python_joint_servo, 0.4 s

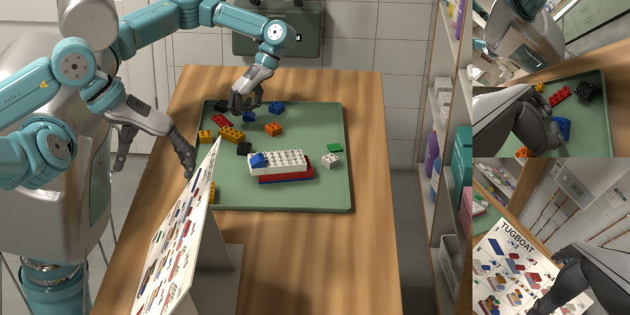R joints 52 124 5 113 123 -81 22, 370 -392 320, 0 0 -100, 100 0 0, 96, tips 15 -12 123, 21 106 124, 4 106 125. L joints 112 60 -100 90 129 -95 -105, 461 310 23, 0 0 -100, 70 71 0, 9, tips 18 -30 107, 18 -64 108, 7 -44 74. Torso joints 170. Base. Camera 620 -1457 1036, -9 84 -54, 100 10 -1
right.servo_j([0.901, 2.161, 0.087, 1.980, 2.145, -1.407, 0.389])
right.gripper.move(0.096)
right.move_thumb(0.015, -0.012, 0.123)
right.move_index(0.021, 0.106, 0.124)
right.move_middle(0.004, 0.106, 0.125)
left.servo_j([1.947, 1.043, -1.752, 1.571, 2.247, -1.653, -1.825])
left.gripper.move(0.009)
left.move_thumb(0.018, -0.030, 0.107)
left.move_index(0.018, -0.064, 0.108)
left.move_middle(0.007, -0.044, 0.074)
torso.move(0.170)
base.move(0.000, 0.000, 0.000)

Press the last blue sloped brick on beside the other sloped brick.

left.servo_j([1.938, 1.043, -1.752, 1.571, 2.242, -1.646, -1.829])
left.gripper.move(0.008)
left.move_thumb(0.018, -0.033, 0.107)
left.move_index(0.018, -0.061, 0.108)
left.move_middle(0.007, -0.043, 0.074)
